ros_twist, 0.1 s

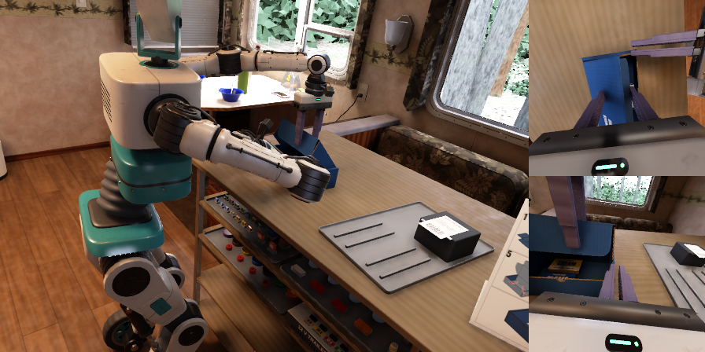R 505 -113 106, 93 -5 -38, -5 -100 0, 9. L 562 -17 154, 0 0 -100, -100 -6 0, 59. Base. Camera -179 -1020 628, 45 77 -45, 88 -46 11

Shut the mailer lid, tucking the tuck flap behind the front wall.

right_twist: {linear: {x: 0.007, y: 0.000, z: -0.045}, angular: {x: -0.01, y: 0.08, z: -0.07}}
right_gripper: {position: 0.006}
left_twist: {linear: {x: -0.014, y: -0.002, z: -0.014}, angular: {x: 0.04, y: -0.19, z: -0.04}}
left_gripper: {position: 0.058}
cmd_vel: {linear: {x: 0.000, y: 0.000}, angular: {z: 0.00}}
